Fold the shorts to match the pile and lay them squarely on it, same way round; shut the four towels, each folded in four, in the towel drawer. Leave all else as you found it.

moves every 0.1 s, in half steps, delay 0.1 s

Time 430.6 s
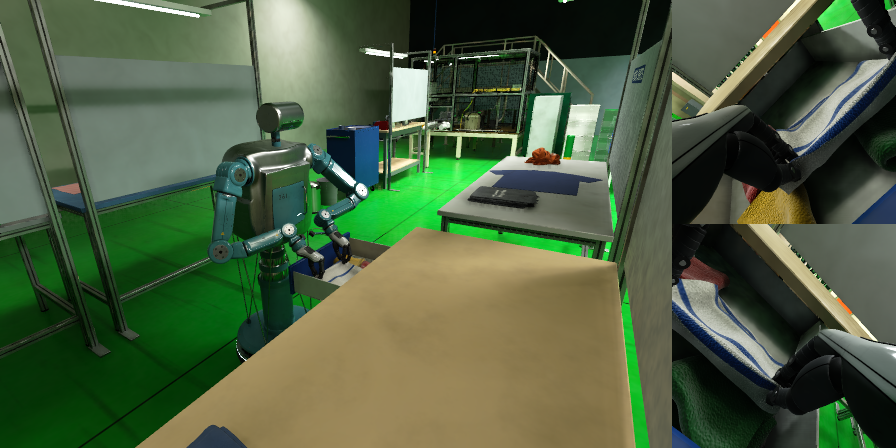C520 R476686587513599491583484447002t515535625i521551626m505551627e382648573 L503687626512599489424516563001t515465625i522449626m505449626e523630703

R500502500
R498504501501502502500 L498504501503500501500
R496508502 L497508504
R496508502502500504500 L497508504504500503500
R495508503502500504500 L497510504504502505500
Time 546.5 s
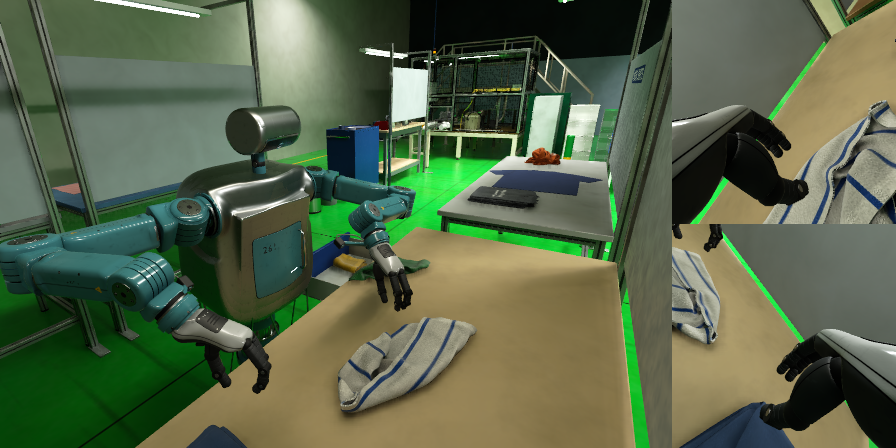C520 R457615368514599497597486480044t515517624i521576625m504576625e361575400 L530625442509598481454521586044t515483624i521424625m504424626e548592535

L555502584506488504500
L557504584506486504500
L557504584505488502500e506488588
L557506584505488502500e502486588
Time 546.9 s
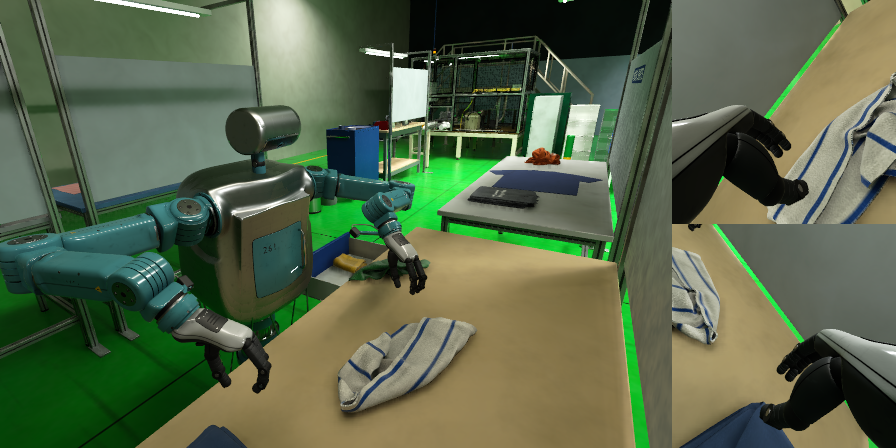C520 R457615368514599497597486480044t515517624i521576625m504576625e361575400 L542626460509599486446517582044t515483624i521424625m504424626e552591553

L556508582505488502500e496490586
L555512578504488503500e490494582
L552514573504490503500
L548516568504490503500
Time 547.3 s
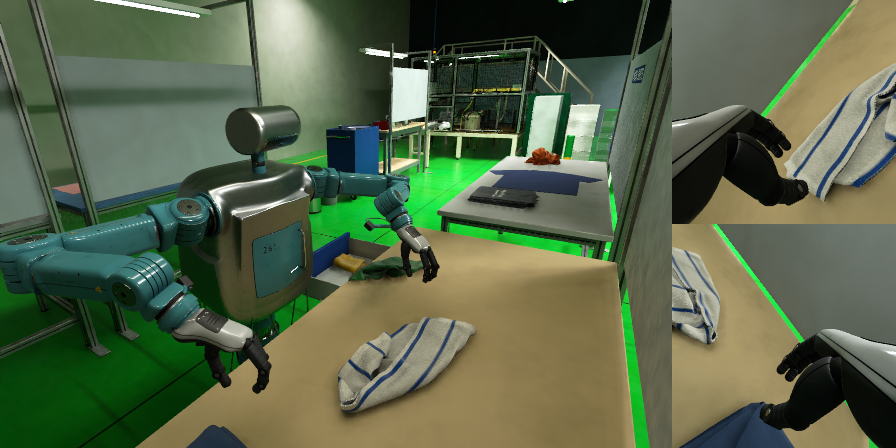C520 R457615368514599497597486480044t515517624i521576625m504576625e361575400 L553627477508599489439514578044t515483624i521424625m504424626e551589571

L543516559504492503500
L537516551504492503500
L532516545503494501500
L528512536503494501500
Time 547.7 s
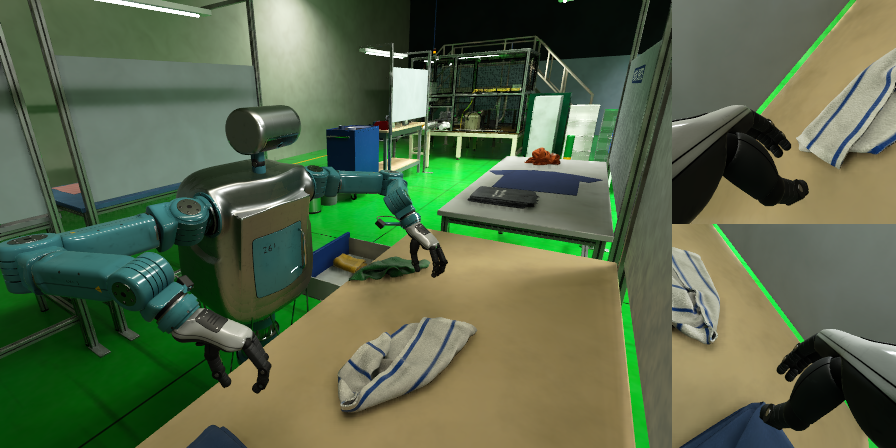C520 R457615368514599497597486480044t515517624i521576625m504576625e361575400 L562631489507599492434511574044t515483624i521424625m504424626e547588584

L518508525
L508504512
L502502504
hold
